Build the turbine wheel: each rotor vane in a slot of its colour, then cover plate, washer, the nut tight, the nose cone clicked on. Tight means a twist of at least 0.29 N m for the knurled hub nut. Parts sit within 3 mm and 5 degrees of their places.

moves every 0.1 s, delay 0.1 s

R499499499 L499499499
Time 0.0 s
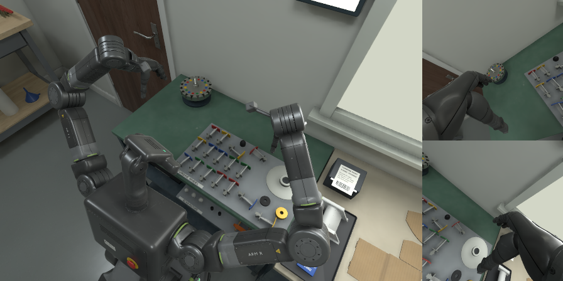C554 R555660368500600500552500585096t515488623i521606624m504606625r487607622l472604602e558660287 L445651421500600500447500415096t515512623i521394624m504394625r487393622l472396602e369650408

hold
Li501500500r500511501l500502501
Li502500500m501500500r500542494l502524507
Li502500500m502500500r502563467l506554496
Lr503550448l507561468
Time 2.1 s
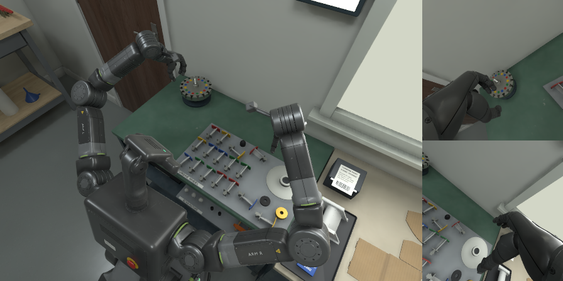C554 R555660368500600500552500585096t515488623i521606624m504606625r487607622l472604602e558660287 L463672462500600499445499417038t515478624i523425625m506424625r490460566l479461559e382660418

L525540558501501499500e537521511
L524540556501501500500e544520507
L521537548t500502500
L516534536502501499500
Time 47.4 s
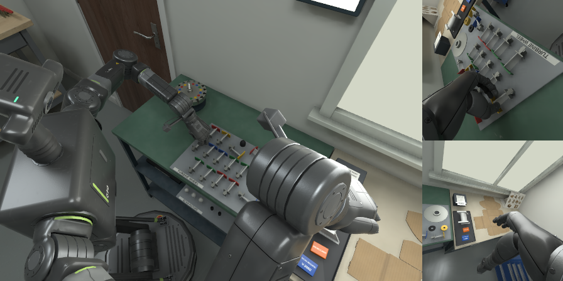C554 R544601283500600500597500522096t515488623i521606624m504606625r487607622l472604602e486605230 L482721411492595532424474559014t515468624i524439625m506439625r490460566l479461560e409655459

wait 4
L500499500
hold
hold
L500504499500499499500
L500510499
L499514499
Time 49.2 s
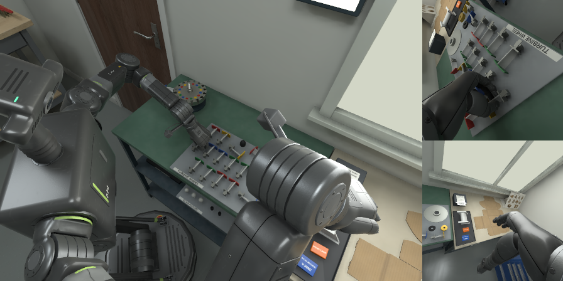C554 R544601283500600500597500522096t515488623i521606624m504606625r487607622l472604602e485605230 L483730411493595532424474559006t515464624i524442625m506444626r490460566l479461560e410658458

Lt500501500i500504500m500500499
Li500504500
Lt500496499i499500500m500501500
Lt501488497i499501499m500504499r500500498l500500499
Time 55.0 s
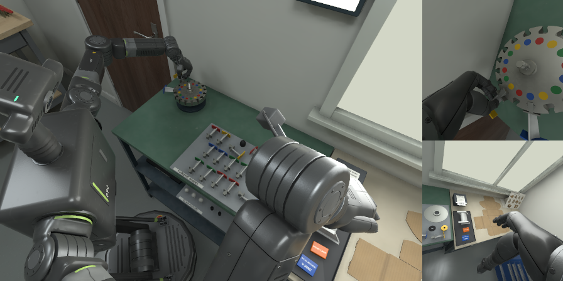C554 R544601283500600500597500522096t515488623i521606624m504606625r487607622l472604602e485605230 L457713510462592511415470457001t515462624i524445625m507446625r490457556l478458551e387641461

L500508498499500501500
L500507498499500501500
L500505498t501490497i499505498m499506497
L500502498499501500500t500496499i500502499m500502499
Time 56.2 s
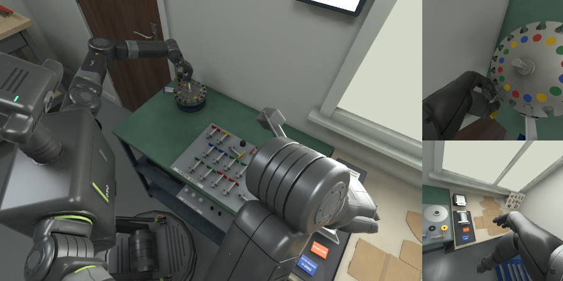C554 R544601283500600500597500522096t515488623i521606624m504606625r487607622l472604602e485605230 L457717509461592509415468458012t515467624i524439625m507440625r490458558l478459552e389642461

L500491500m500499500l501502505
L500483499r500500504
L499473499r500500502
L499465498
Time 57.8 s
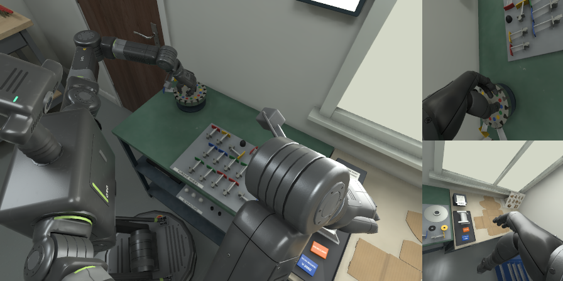C554 R544601283500600500597500522096t515488623i521606624m504606625r487607622l472604602e485605230 L467695456472592528404471500015t515468624i524438625m507438625r490460566l479461560e382636460

L510499433500517499500
L510500434500516499500e537519501
L510500435500516499500
L510501435500516499500
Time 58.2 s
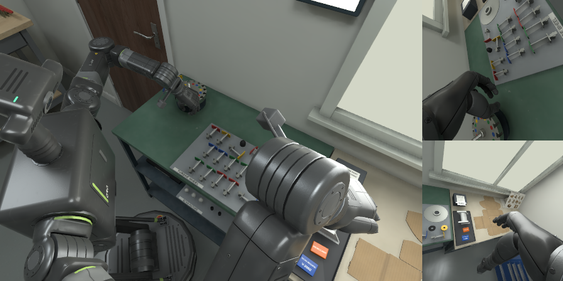C554 R544601283500600500597500522096t515488623i521606624m504606625r487607622l472604602e485605230 L472695428481592535407472523015t515468624i524438625m507438625r490460566l479461560e394643461

L510511435500516499500
L510521436500516499500
L509531439500516499500
L508537444500514499500
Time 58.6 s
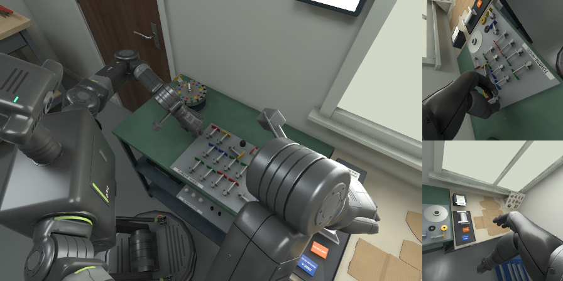C554 R544601283500600500597500522096t515488623i521606624m504606625r487607622l472604602e485605230 L477699401491592539414473544015t515468624i524438625m507438625r490460566l479461560e416655457

L505540459500510499500e526529479
L503538474500507499500
L500530487
L499520496
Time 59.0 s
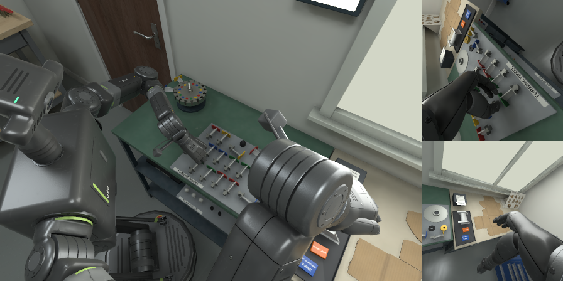C554 R545602283500600500597500522096t515488623i521606624m504606625r487607622l472604602e485605230 L481716383498592540422473557015t515468624i524438625m507438625r490460566l479461560e429668448

L499510500
L499503501
hold
hold
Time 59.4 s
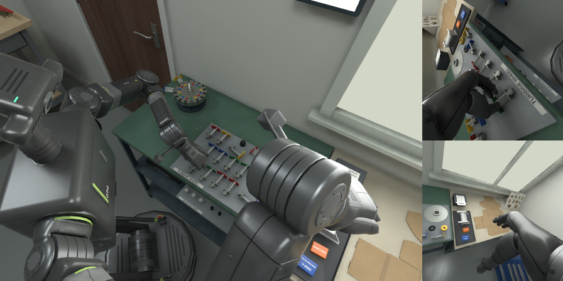C554 R544601283500600500597500522096t515488623i521606624m504606625r487607622l472604602e485605230 L481722382499592540423474558015t515468624i524438625m507438625r490460566l479461560e428671447

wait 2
L499499501
hold
L499500501
hold
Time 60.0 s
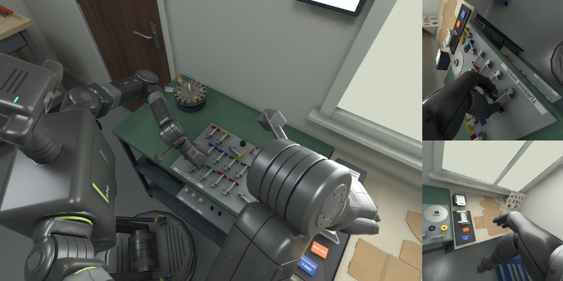C554 R544602283500600500597500522096t515488623i521606624m504606625r487607622l472604602e485605230 L481721382499592540422474558015t515468624i524438625m507438625r490460566l479461560e428671447

hold
hold
L499504500
L499510500
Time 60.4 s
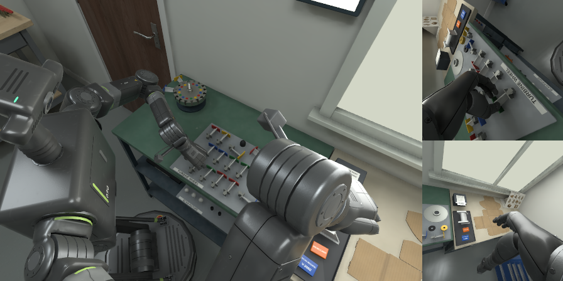C554 R544602283500600500597500522096t515488623i521606624m504606625r487607622l472604602e485605230 L481722382499592540422474558015t515468624i524438625m507438625r490460566l479461560e428671447

L499514500
L499515500
L499512500
L499508500t500497500i500501500m500502500
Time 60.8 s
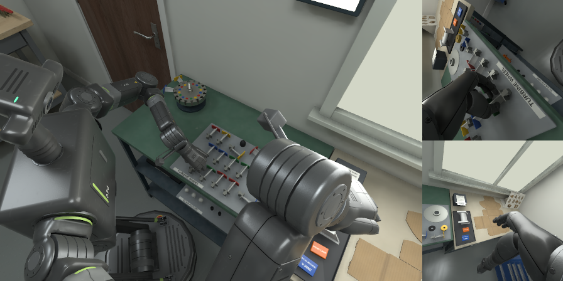C554 R544602283500600500597500522096t515488623i521606624m504606625r487607622l472604602e485605230 L480728382499592540423474558015t515468624i524438625m507438625r490460566l479461560e426673447

L499504500t500495500i500504500m500504500
L499501500499501500500m500504500
Lt500495500i500504500m500505500
L499499501500499499500t500496500i500504500m500505500
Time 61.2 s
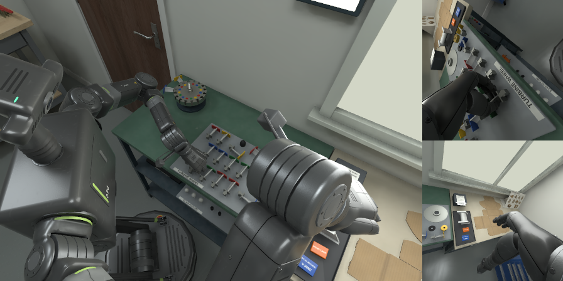C554 R544602283500600500597500522096t515488623i521606624m504606625r487607622l472604602e485605230 L480730382499592539423474558007t515464624i524441625m507442625r490460566l479461560e426674447

Lt500496500i500504500m500505500
Lt499501500i500504501m499500500
hold
Lt500492497i499502499m500504498l500500499
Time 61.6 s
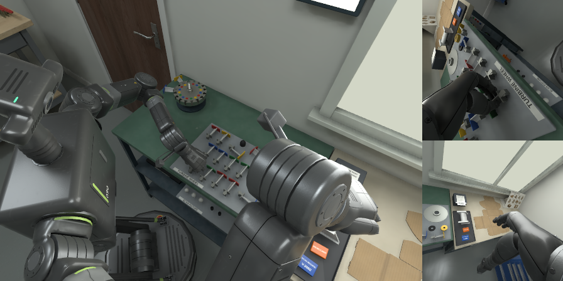C554 R544602283500600500597500522096t515488623i521606624m504606625r487607622l472604602e485605230 L480730382499592539422475558004t515463625i524445626m506444626r490460566l479461560e425674447

Lt501484495i498504497m500508497r500500497l501500498
Lt502481493i498506496m500509496l501500497
L500498500t502483494r500500497
L500491500i498508497r500500497l501500497
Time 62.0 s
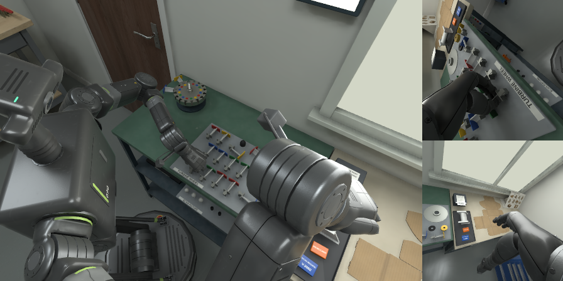C554 R544602283500600500597500522096t515488623i521606624m504606625r487607622l472604602e485605230 L480730382499592539422475558001t515461624i524445625m507445625r490460563l479461557e425674447

L499482500r500500497
L499470503r500500497l500500498
L498461508500499501500i499508497r500500497l500500498
L498453521500497500500
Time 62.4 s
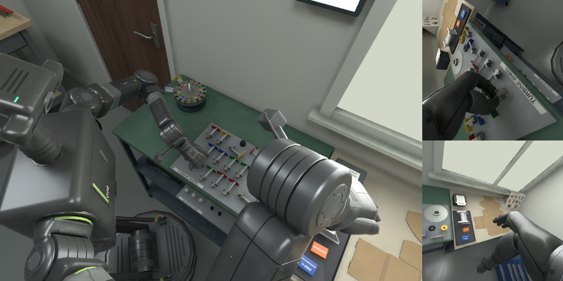C554 R545602283500600500597500522096t515488623i521606624m504606625r487607622l472604602e485605230 L480721383499592539422475557001t516460624i523444625m507445625r490460560l479461554e426672448

L497449534500494500500r500499497l500499498
L495451549500491500500
L494456560500490500500
L493466565500489500500
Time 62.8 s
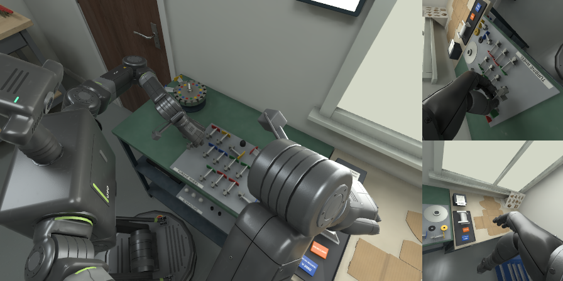C554 R545602283500600500597500522096t515488623i521606624m504606625r487607622l472604602e485605230 L479701399495592539417475550001t516460624i524445625m507445625r490459557l479460552e419659455

L494477566500489500500r499499499l500499499
L494488566501489500500
L495495566501489500500
L495499565500489500500
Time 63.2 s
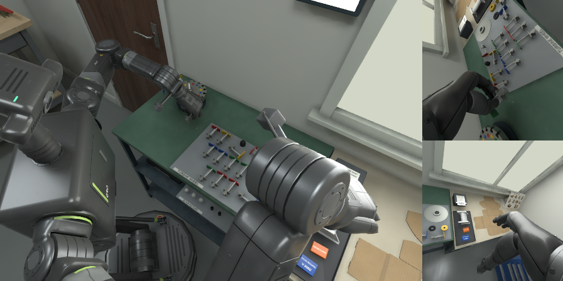C554 R544601283500600500597500522096t515488623i521606624m504606625r487607622l472604602e485605230 L476693427489592538410475536001t516460624i524445625m507445625r490458556l478459551e397645461

L495499565500489500500
L494499564501490500500
L494499565501490500500
L494499565501489500500t501485494m498510495r500499499l500499500
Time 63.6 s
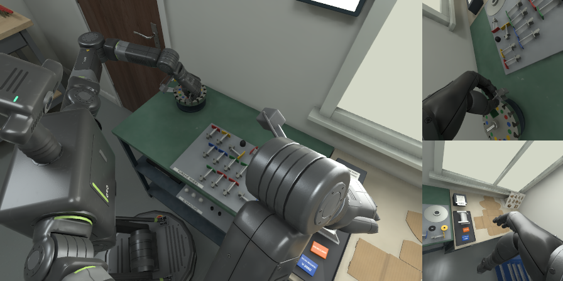C554 R544601283500600500597500522096t515488623i521606624m504606625r487607622l472604602e485605230 L473693455483592536406475521001t516460624i524445625m507445625r490458556l478459551e384637461

L495498565501489499500
L495498565501489499500
L494499564500489500500m500508496r500499500
L494500564500489500500
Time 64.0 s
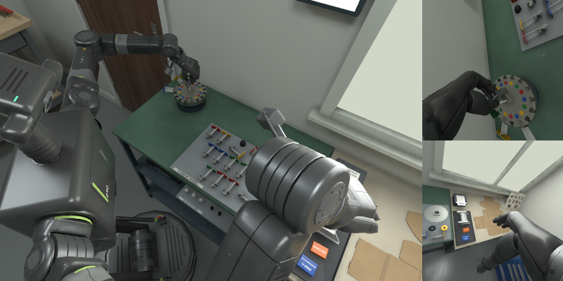C554 R544601283500600500597500522096t515488623i521606624m504606625r487607622l472604602e485605230 L470693483478592533403475505001t516461624i524445625m505446625r490457556l478458551e381635460

L495502561501490500500
L496511552501491500500
L497520541501493500500
L498527525501496500500
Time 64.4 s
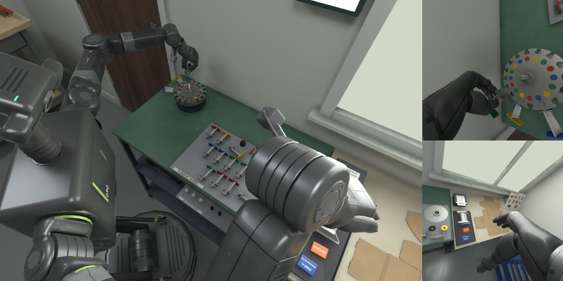C554 R544601283500600500597500522096t515488623i521606624m504606625r487607622l472604602e485605230 L468697508474592529404475492001t516461624i524445625m506446625r490457556l478458551e387639461

L499530511
L500526502e504503500
L500518499
L500507499501499499500
